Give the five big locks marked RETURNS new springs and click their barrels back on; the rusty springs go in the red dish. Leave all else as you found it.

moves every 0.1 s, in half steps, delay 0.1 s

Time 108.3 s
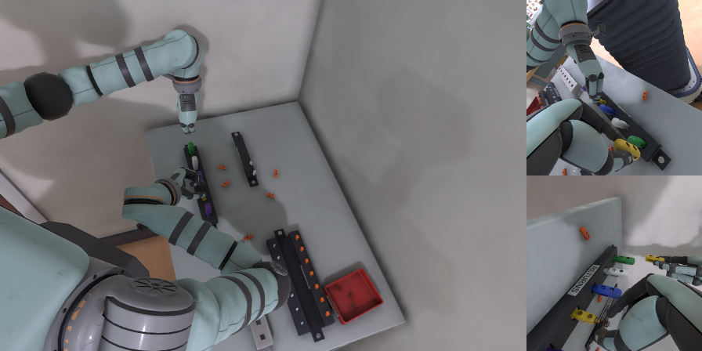C558 R478700362570571513482500598010t513524604i513555606m505537562e515675296 L467687399495597524481476595004t513473605i513449606m506463553e404643378

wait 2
L497496495
hold
L496498497500502500500
hold
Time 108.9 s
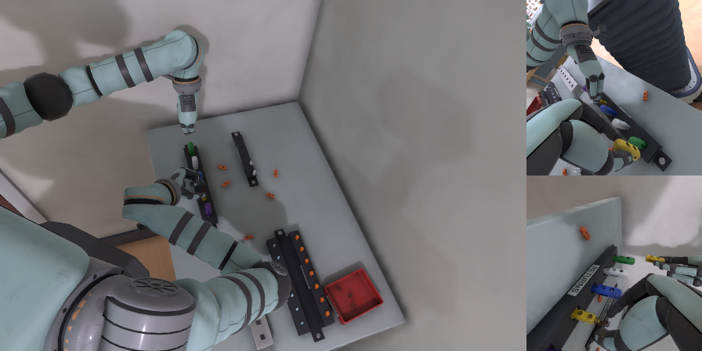C558 R478700362570571513482500598010t513524604i513555606m505537562e515675296 L467687399495597524481476595004t513473605i513449606m506463553e403644378

hold
Rt500502501i500496500
R499498498t500504501i500494500
Rt500504500i500493500
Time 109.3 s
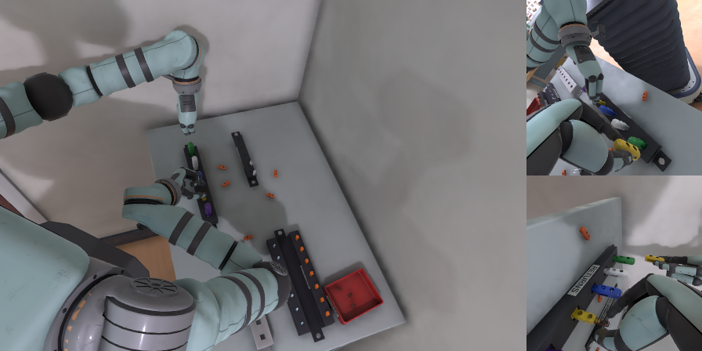C558 R478700362570571513482500598007t513525605i513553606m505537562e515675296 L467687399496597524481476595004t513473605i513449606m506463553e403644378

Rt500506500i501495500
Rt500503499i500497499m500500499
Rt500503499i500498499
Rm501500500
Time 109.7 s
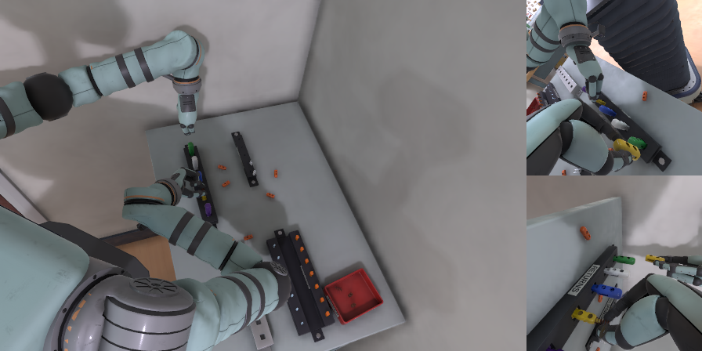C558 R478700362570571513482500598000t513529604i513548605m505537562e515675296 L467687399496597524481476595004t513473605i513449606m506463553e403644378

Rt500501500
Ri500499500
Rm500500499
hold
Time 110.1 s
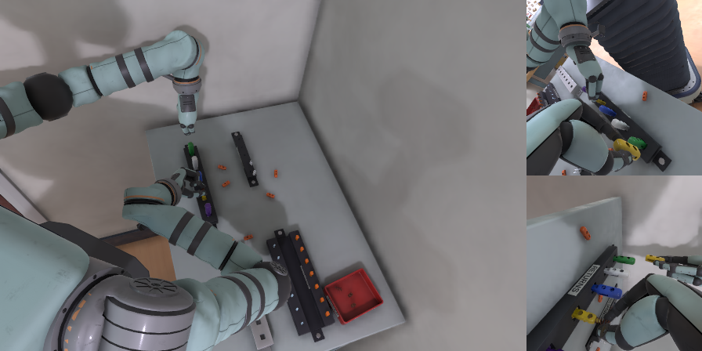C558 R478700362570571513482500598000t513529604i513548605m506537562e515675296 L467687399496597524481476595004t513473605i513449606m506463553e403644378

R497490499i500498500
R499480498
R503470496501502502500t500502500
R507466492500506500500
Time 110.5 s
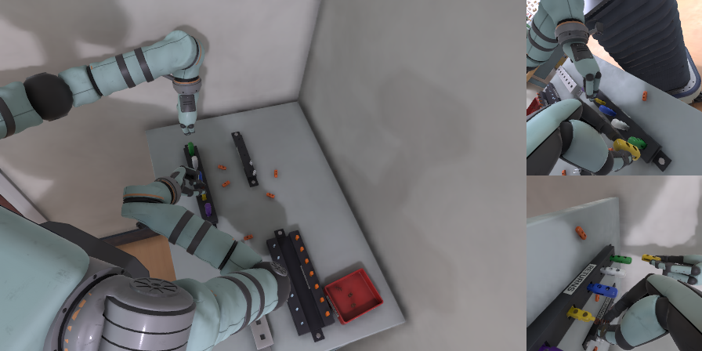C558 R479697362569571513482500598000t513529605i513547606m506537561e515675295 L467687399496597524481476595004t513473605i513449606m506463553e403644378

R524478484500512500500i500498499e502506486
R544492472501520502500e512504470
R565500460501528502500e516508450
R577504452503534501500e515510439
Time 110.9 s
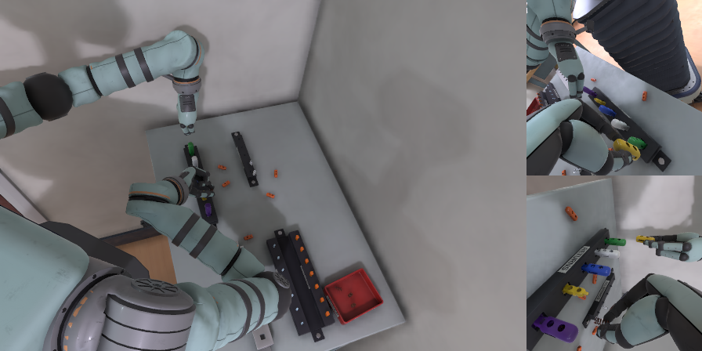C558 R486695357569572505494500600000t513530605i513547605m506537561e515676291 L467687399496597524481476595004t513473605i513449606m506463553e403644378

R581504451503538501500i500499500e515510438 L498496496
R582504450501538502500
R582504450501538502500
R584504449503538501500e515496442
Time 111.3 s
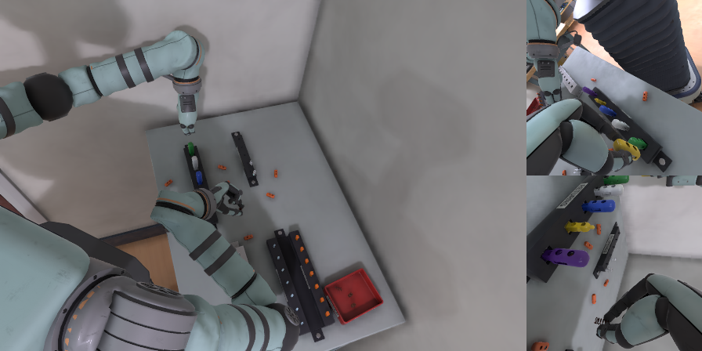C558 R506696344566574484525499597000t513530605i513547606m506537561e519679274 L467687398496597524481476595004t513473605i513449606m506463553e403644378

R584504449503536501500
R582504450501536502500
R585504451501538502500e509492454
R585504451501538502500e512488459
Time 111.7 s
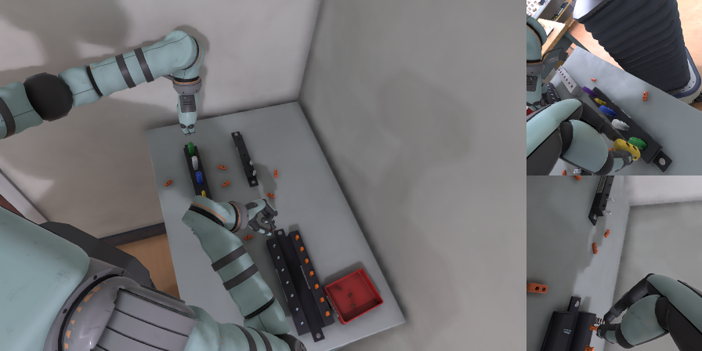C558 R525698333557575468550498586000t513530605i513547606m506537561e522677262 L467687398496597524481476595004t513473605i513449606m506463553e403644378

R582504450501538502500e510488460
R584504449501538502500
R584504449503536501500
R584504449503536501500e511484472
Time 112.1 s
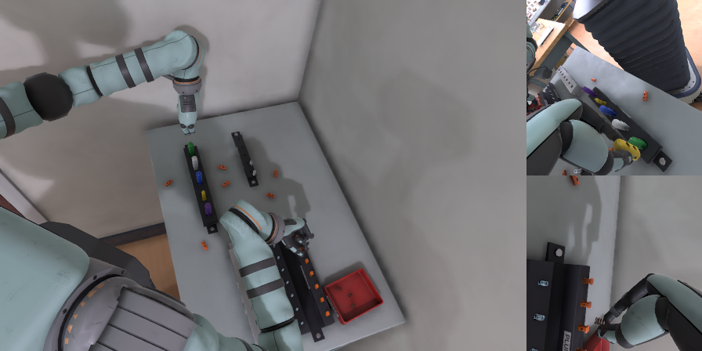C558 R544700321545577455572498569000t513530605i513547606m506537561e524674253 L467687398496597524481476595004t513473605i513449606m506463553e403644378

R584504449501536502500e513484481
R582504450501536502500e513484485
R576506455501534502500e511486490
R565512460501530502500e511486495
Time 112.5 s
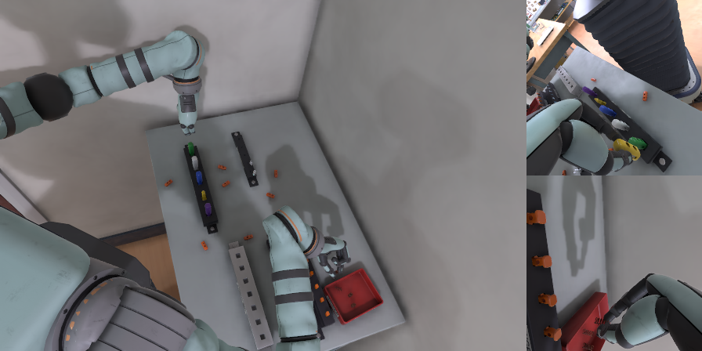C558 R559701311531578446587500550000t513530605i513547606m506537561e526671249 L467687398496597524481476595004t513473605i513449606m506463553e403644378

R544526472503520501500e507490497
R522536485502510499500e504496500
R508532494
R499524498
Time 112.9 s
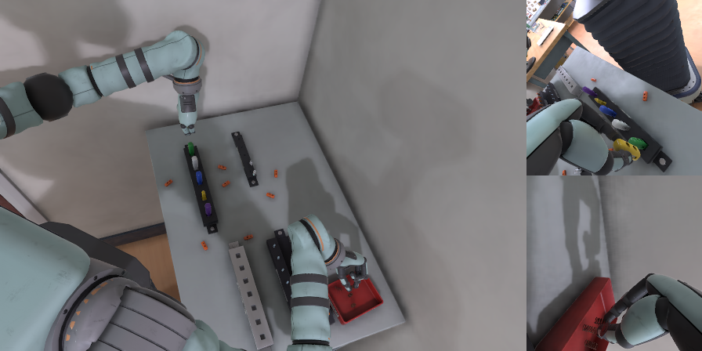C558 R568709306523579443593500538000t513530605i513547606m506537561e527669248 L467687398496597524481476595004t513473605i513449606m506463553e403644378

R497512499
hold
hold
hold
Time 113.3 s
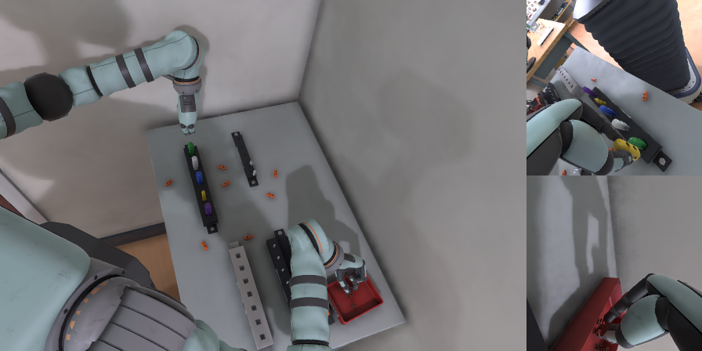C558 R568711306524579443592500538000t513530605i513547606m506537561e527669248 L467687398496597524481476595004t513473605i513449606m506463553e403644378

Rt500501500
R498498501t500501500i500499500 Li502509497
Rt500499500i500501500
R497494499t500499500i500502500
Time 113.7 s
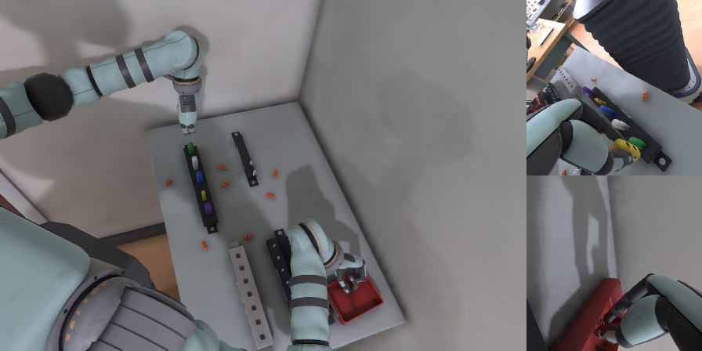C558 R568711306524579443592500538000t513530605i513548606m506537561e527669248 L467687398496597524481476595004t512473605i513449606m506463553e403644378

R497480499t500497500i500502500
R496464500t500497500i499503500
R491450504500498500500t500495500i499506500
R486446513501496502500m500500501
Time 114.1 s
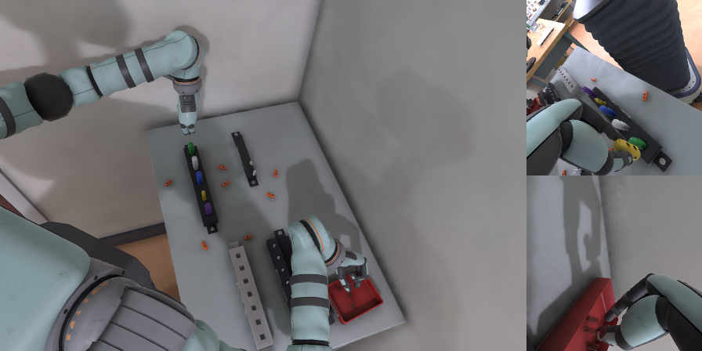C558 R568706306524579444592500538004t513527605i513550606m506537561e527669248 L467687398496597524481476595004t512473605i514450606m506463553e403644378

R473462535501490502500t500498500e499508527
R456482556502484504500e499510540
R445492571504480505500
R439496580504476505500
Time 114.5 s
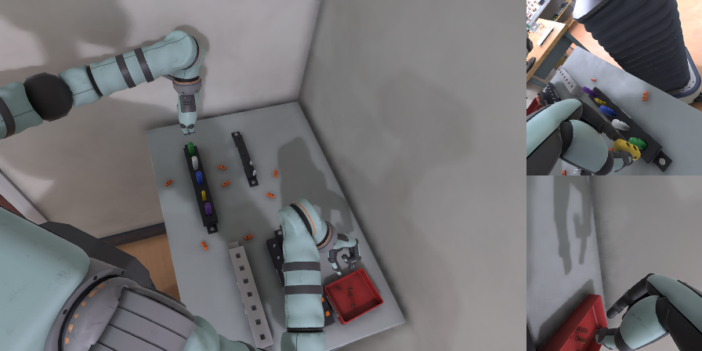C558 R559700318528581448587501549009t512524605i512554606m506537562e526672255 L467687398496597524481476595004t512473605i514450606m506463553e403644378

R436498584504474505500i500500499
R433498583507474505500e497508559
R435496582507474505500e497504559
R436496584505476506500e494502563
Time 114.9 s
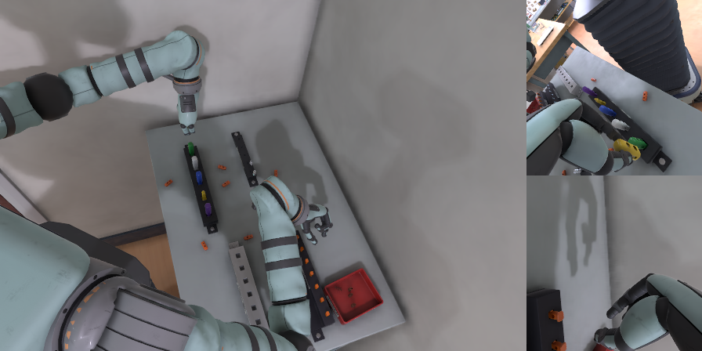C558 R546700337534584457576502565009t513524605i513554605m506537562e524675268 L467687398495597524481476595004t512473605i514450606m506463553e403644378

R436498584505476506500 Lt502492498
R435498582505474506500
R437496581507474505500
R437496581507474505500e494488563
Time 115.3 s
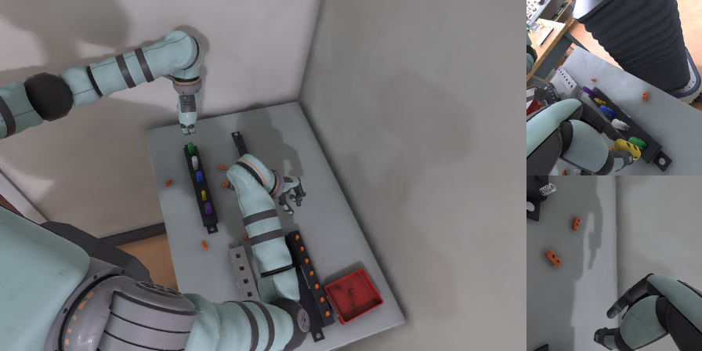C558 R532700356538587467562503578009t513524605i513554605m506537562e521675282 L467687398496597524481476595004t513473605i514450606m506463553e403644378

R438498583507474505500e493482565
R438498583505474506500e491482564
R437498581505476506500e486480564
R440498578507476505500e485480561
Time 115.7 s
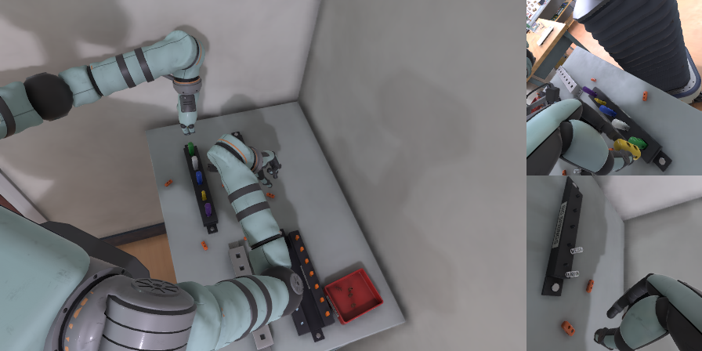C558 R518701375540589477546502589009t513524605i513554605m506537562e519671296 L467687398495597524481476595004t513473605i514450606m506463553e403644378

R448498567507478505500e487480551
R458500556504484505500e487484542
R472504538504490503500e488488530
R482508522
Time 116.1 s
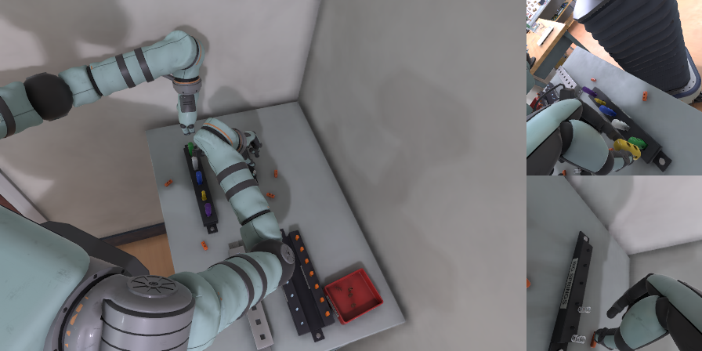C558 R510701388540590484535500594009t513524605i513554605m506537562e516669304 L467687399496597524481476595004t513473605i514450606m506463553e403644378

R491506509
hold
hold
hold
hold
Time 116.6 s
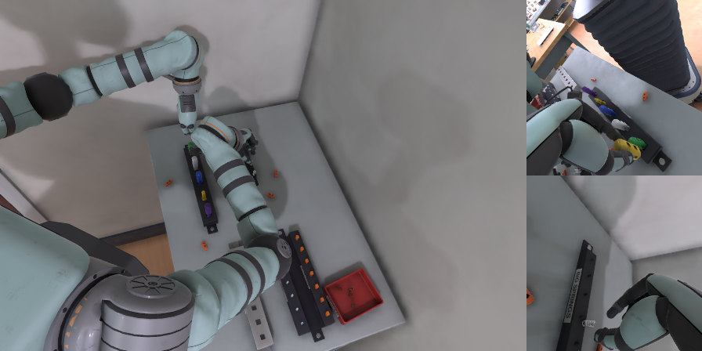C558 R508703390540591486534500594009t513524605i513554605m506537562e515668307 L467687398496597524481476595004t513473605i514450606m506463553e403644378

R498508496
R498518496
R499520498
R499518498
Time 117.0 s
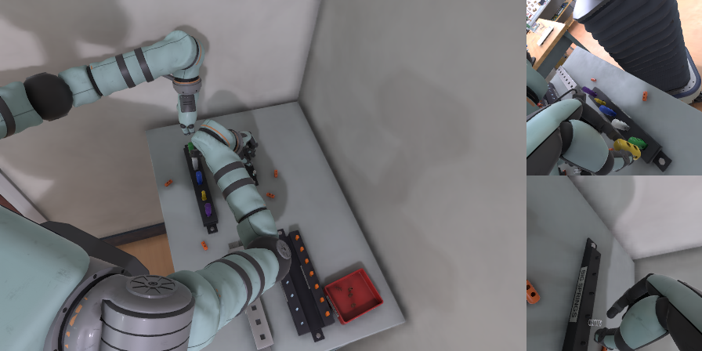C558 R508706390539591486534500594009t513524605i513554605m506537562e514669306 L467687398496597524481476595004t513473605i514450606m506463553e403644378

hold
hold
hold
R499498498t500507499i500497500
R499500498
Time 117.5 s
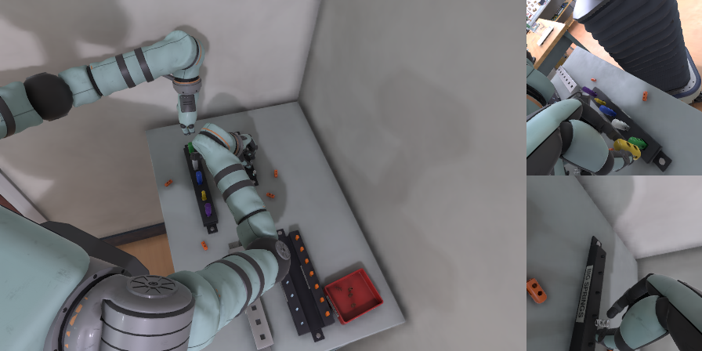C558 R508708389539591486534500594008t513525605i513554605m506537562e514669306 L467687398496597524481476595004t513473605i514450606m506463553e403644378

hold
Rt500503500i500496501
hold
Rt500499500i500497500
